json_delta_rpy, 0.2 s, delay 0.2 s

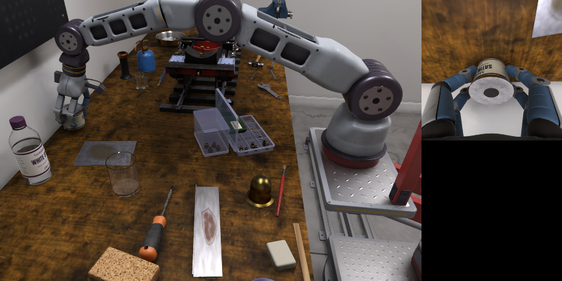R 1116 13 42, 27 0 -96, 0 100 0, 46, tips 19 -31 146, 18 31 146, -18 31 146, -18 -32 146. Camera 596 816 550, 10 -82 -57, -99 -12 0

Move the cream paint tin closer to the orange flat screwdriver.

{"arm": {"position": {"x": 0.1, "y": 0.0, "z": 0.0}, "grip": 0.25}}
